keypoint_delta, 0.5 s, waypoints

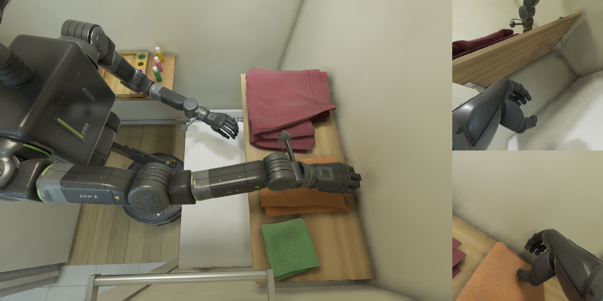R 328 578 158, 54 84 0, 84 -54 -1, 46, tips 16 16 124, 21 77 125, 4 77 125, -13 77 122, -27 79 109. L 41 850 427, 68 61 -40, -53 79 31, 34, tips 15 -22 124, 21 -71 125, 4 -71 125, -13 -72 122, -28 -73 109. Base. Camera 987, 2 92 39, 100 -3 0

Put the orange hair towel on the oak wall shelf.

R470467502513500498527472494t499493500i500507500m500507500r500507500l500508500 L500500500498505501503497498t500500500i500500500m500500500l500500500 B500500500
